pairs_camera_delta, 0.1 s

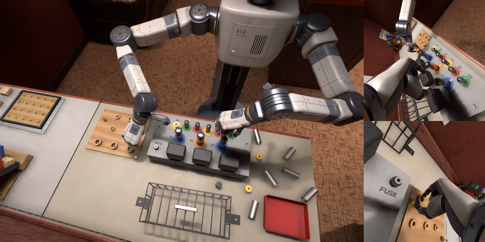R -206 95 859, -20 37 91, -41 81 -42, 17, tips 15 24 125, 15 69 126, 6 44 74, -10 40 66, -21 39 60. L 167 40 700, 1 63 78, 95 24 -20, 31, tips 15 -15 124, 15 -78 125, 6 -44 74, -10 -40 66, -21 -39 59. Base. Camera 854, -4 -47 -88

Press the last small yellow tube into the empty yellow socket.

R: position x=+1 y=+5 z=+11 rotation rx=+0.1 ry=+0.2 rz=-0.1 grip=+1 thumb thumb_x=+0 thumb_y=+0 thumb_z=+0 index index_x=+0 index_y=+0 index_z=+0 middle middle_x=+0 middle_y=+0 middle_z=+0 ring ring_x=+0 ring_y=+1 ring_z=+0 little little_x=+0 little_y=+1 little_z=+0 | L: position x=+0 y=+0 z=+0 grip=-1 thumb thumb_x=+0 thumb_y=+0 thumb_z=+0 index index_x=+0 index_y=+0 index_z=+0 middle middle_x=+0 middle_y=+0 middle_z=+0 ring ring_x=+0 ring_y=+0 ring_z=+0 little little_x=+1 little_y=+0 little_z=+0 | base forward=+0 left=+0 turn_left=+0.0
